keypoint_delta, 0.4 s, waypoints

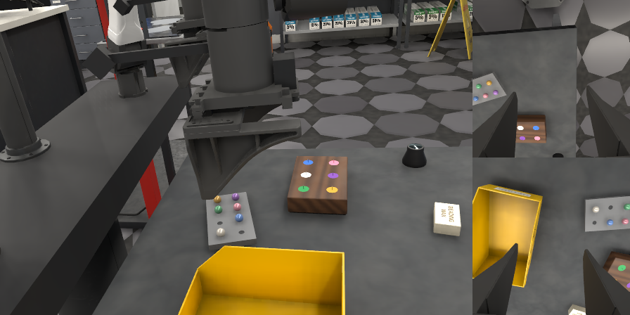R -47 212 391, 2 100 -3, 10 3 100, 71. L -103 196 711, 6 100 -4, 16 3 99, 75. Camera 363, -5 45 89, 99 10 0

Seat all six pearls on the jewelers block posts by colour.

R489499512520500510511499490
